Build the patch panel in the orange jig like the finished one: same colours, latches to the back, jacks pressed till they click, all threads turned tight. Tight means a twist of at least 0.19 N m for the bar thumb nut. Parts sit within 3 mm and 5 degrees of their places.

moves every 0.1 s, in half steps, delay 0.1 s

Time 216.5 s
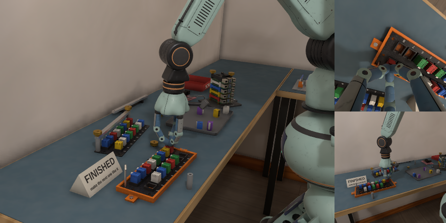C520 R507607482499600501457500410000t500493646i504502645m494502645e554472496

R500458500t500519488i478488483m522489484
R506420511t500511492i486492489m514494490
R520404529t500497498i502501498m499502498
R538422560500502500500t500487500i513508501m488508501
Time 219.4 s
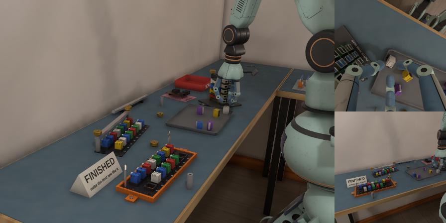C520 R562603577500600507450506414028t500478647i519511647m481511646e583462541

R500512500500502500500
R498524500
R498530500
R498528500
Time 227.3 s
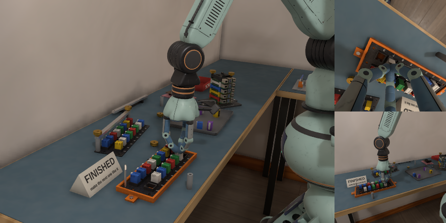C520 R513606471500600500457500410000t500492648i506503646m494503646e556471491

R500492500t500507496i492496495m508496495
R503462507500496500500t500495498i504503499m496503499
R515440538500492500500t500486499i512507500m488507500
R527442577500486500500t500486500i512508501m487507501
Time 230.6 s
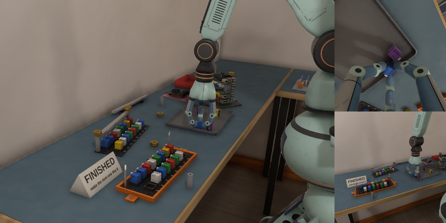C520 R533611531500600500491500400018t500483646i514508646m485509646e563467523

R498428488500504500500i491495495
R492420471500508500500
R481436437500514500500
R469462405498518498500
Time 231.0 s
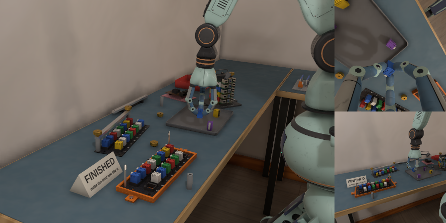C520 R532597528499600500488500401017t500483646i513508646m484508646e574458518

R462482385498520498500
R462496383498520500500
R464500384498518500500
R464502384498518500500
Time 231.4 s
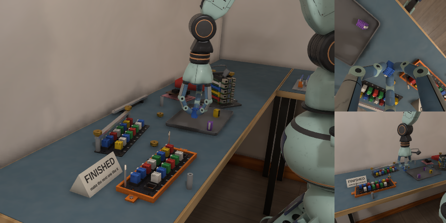C520 R525591506500600501474501404017t500483646i513508646m484508646e574457508

R464506384498520502500
R467516394498518502500
R476540426498514500500t500507497i492494496m510496496
R487564462498508500500
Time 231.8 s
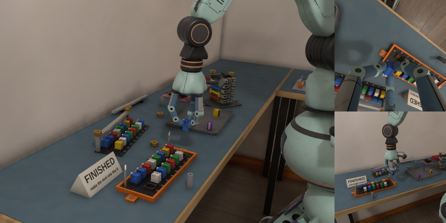C520 R517593482500600501461501408017t500483646i513508646m484508646e568461498

R494566485
R499552496
R500528500
hold
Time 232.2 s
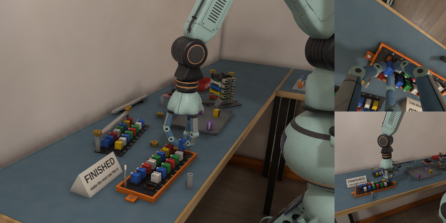C520 R516605477500600501457501410017t500483646i514508646m485509646e558469494

hold
hold
R502506500500498500500
R502510498500494500500
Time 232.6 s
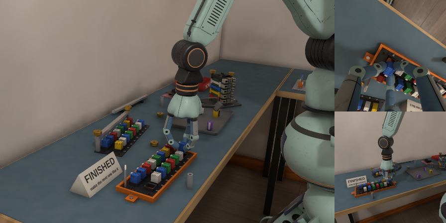C520 R516606477500600500458500409017t500483646i514508646m485509646e558469494

R502514498
R500514500500498500500
R500514500
R500514500
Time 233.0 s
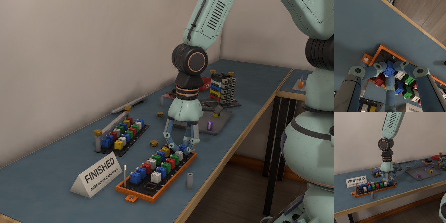C520 R516609476500600500460500408017t500484646i514508646m485509646e556471493

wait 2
R502506502t500505498i493496497m507496497
R502504502t500502499i498499499m502499499
R500502502t500499500i501500500m499500500
R500498502t500496500i503501500m497501500
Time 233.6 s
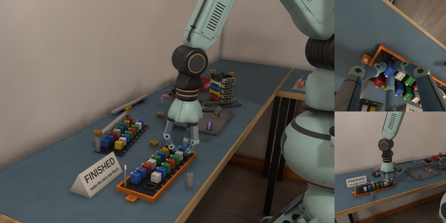C520 R516609476500600500460500408018t500484646i514509647m485509646e556471493

R500484500m498501500
R500470500t500498500
R500470502500504500500i502501500
R501482504500508500500t500503501i495498500m503498500
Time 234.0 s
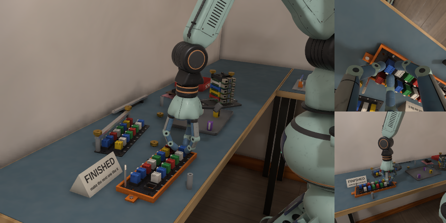C520 R516606476500600500460500408024t500481646i517509647m482511646e558469494

Ri495498500
R498500500t500504501m504498501
Rt500505500i495497500m504498500
Rt500505500i496497500m504497500
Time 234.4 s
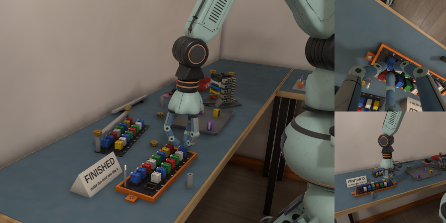C520 R516604477500600500457500410017t500484647i513508647m485509647e559468494

Rt500506500i495497500m505497500
Rt500505500i495497500m504497500
R500502500t500505500i495497500m505497500
R500506500t500505500i495497500m505497500
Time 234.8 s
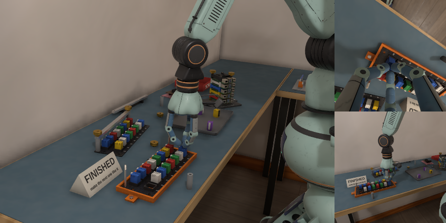C520 R516604477500600500457500410005t500490647i508505647m490506647e559468494

R500516500t500505500m505497500
R500524500t500503498i496497497m503498498
R500530502t500506497i492496497m506497497
R500528502t500511494i487494493m511494493
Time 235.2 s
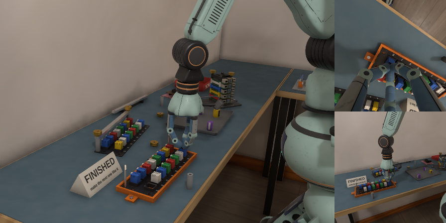C520 R516606477500600500457500410000t500492648i507503648m493504647e558469494

R500524502t500521488i476487483m523488484
R500524502t500529480i467482471m532483472
Rt500529480i467482471m531483472
hold
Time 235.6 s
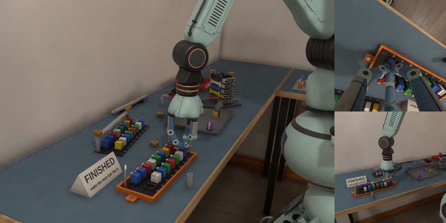C520 R516607477500600500457500410000t500493647i504502646m495502646e557469494

R498518500t500527482i469482473m530484474
R498494500t500518488i478488483m521489483
R501466504t500500496i498499496m502500496
R512444532500504500500t500487499i513508500m488508500
R527440565500508500500t500486500i514509501m487509501
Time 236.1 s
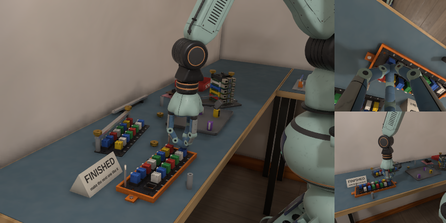C520 R516604477500600500457501410000t500492646i505502646m494502645e559467494

R537462590500510500500
R540486603500510500500
R543498609500510500500
R545500612500510500500
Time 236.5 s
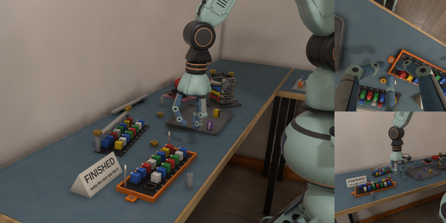C520 R523595495500600500451500413026t500479646i518511647m482511646e570460504

R543500611502510500500
R543500609502510498500
R545500610502510498500
R545502612502510498500
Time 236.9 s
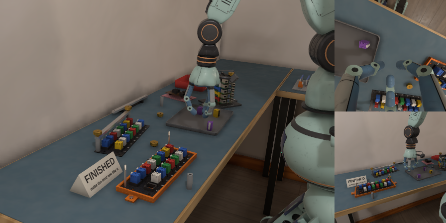C520 R533595519500600499444499417028t500478646i519511647m481511646e576457514

R545502612502510498500
R545500612502510500500
R543500609502510500500
R541502607502510498500
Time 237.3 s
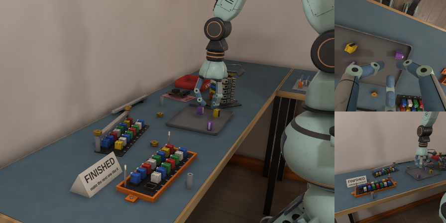C520 R543595542500600499438499421028t500478646i519511647m481511646e580456523

R535512592502508498500
R528526575502508498500
R519536549
R510536526502504498500
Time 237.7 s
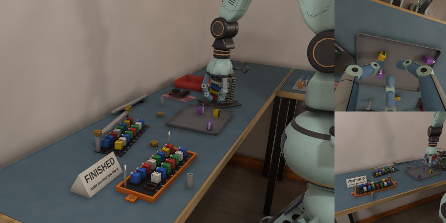C520 R550598562500600499433499426028t500478646i519511647m481511646e581459533

R505524511
hold
hold
hold
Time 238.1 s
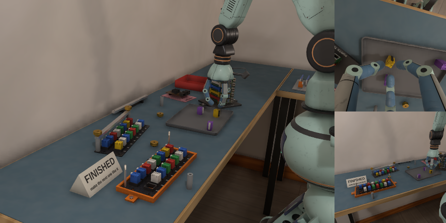C520 R552603565500600500432500427028t500478646i519511647m481511646e578462537

R496512499500498500500
R494526499500496500500
R496530499
R500528500
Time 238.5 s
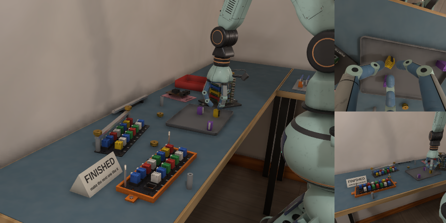C520 R551606565500600500433500426028t500478646i519511647m481511646e576464538

R502524500
R500516500t500505500i495497500m504498500
R500508500
Rt500505500i495497500m504498500
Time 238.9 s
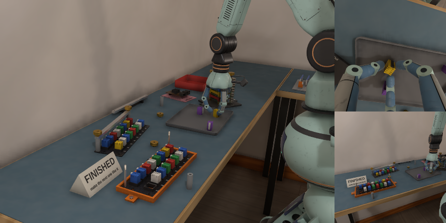C520 R551611565500600500433500426026t500479646i518511647m481511646e573467541

Rt500505500i495497499m504497500
Rt500501500i498499499m501499500
Rt500504498i494496497m505497498
Rt500507496i490494494m509495495
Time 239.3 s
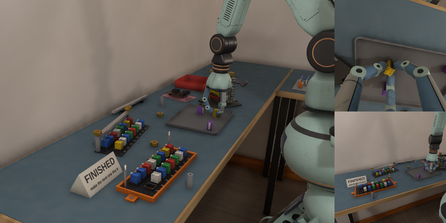C520 R551611565500600500433500426019t500483647i515509647m484509647e573467541

Rt500508496i489493494m510494494
R500496500t500505498i493495497m506496497
R500474500
R498450498500502500500m506497497
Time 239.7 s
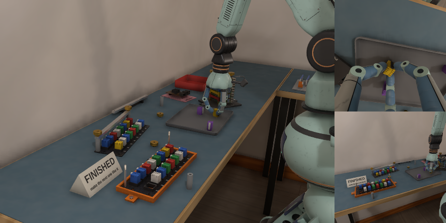C520 R551610565500600500433500426018t500484646i514508647m485509646e573467541

R494428485500516502500
R487418466500534500500
R471438433500550500500
R457464403498562500500t500506497i492495495m508496496
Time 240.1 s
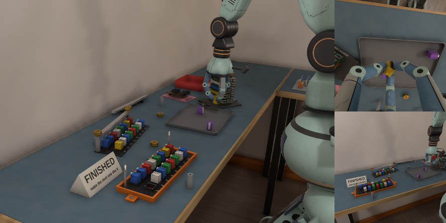C520 R549595560500600501421500439018t500483647i514508647m485509646e581458531

R452486388498570500500t500507497i491494495m509495496
R452496386498570502500
R450500384498570502500
R450502384496570501500
